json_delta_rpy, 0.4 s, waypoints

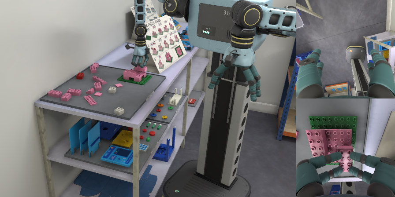R 9 -486 65, 0 0 -100, -97 -23 0, 14, tips 19 -15 109, 19 15 109, -19 14 109, -19 -14 109. L 505 236 328, 0 0 -100, 0 -100 0, 112, tips 19 66 131, 19 -66 131, -19 -66 131, -19 66 131. Base. Camera 1358 523 728, -73 -51 -45, -58 81 2

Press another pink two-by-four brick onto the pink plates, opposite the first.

{"right": {"position": {"x": 2.0, "y": -3.7, "z": -2.6}, "rotation": {"roll": -0.8, "pitch": -0.7, "yaw": -0.5}, "grip": 0.00, "thumb": {"thumb_x": 0.0, "thumb_y": 6.0, "thumb_z": -4.0}, "index": {"index_x": 0.0, "index_y": -9.0, "index_z": -5.8}, "middle": {"middle_x": 0.0, "middle_y": -7.0, "middle_z": -4.2}, "ring": {"ring_x": 0.0, "ring_y": 6.0, "ring_z": -3.3}}, "left": {"position": {"x": 0.2, "y": -0.3, "z": 0.0}, "rotation": {"roll": 0.0, "pitch": -0.1, "yaw": 0.0}}, "base": {"forward": -0.1, "left": -0.1, "turn_left": 0.0}}
